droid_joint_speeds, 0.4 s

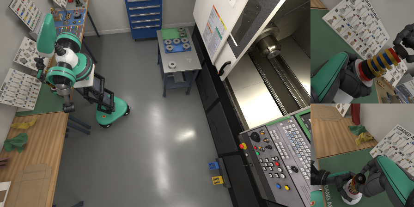R joints 55 49 -70 113 73 -50 22, 403 -25 211, -24 26 -94, 74 67 -1, 15, tips 16 27 124, 15 70 125, 7 44 66, -10 40 59, -21 40 53. L joints 14 32 -70 87 76 31 50, 405 -35 86, 31 -95 -3, -95 -31 9, 64, tips 15 -10 124, 21 -88 125, 4 -89 126, -12 -93 122, -28 -91 109. Torso joints 431. Base. Camera -684 943 1361, -4 -43 -90, -99 13 -2

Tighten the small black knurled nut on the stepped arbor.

[-0.58, -0.29, 0.27, 0.54, -1.90, -1.06, 2.39, 1.00, 0.000, 0.000, 0.000, 0.000, 0.000, 0.000, 0.000, 0.001, -0.004, -0.001, 0.002, -0.002, -0.001, 0.002, -0.002, 0.00, 0.00, 0.00, 0.00, 0.00, 0.00, 0.00, 0.49, 0.000, 0.000, 0.000, 0.000, 0.000, 0.000, 0.000, 0.000, 0.000, 0.000, 0.000, 0.000, 0.000, 0.000, 0.000, 0.000, 0.000, 0.000, 0.000]
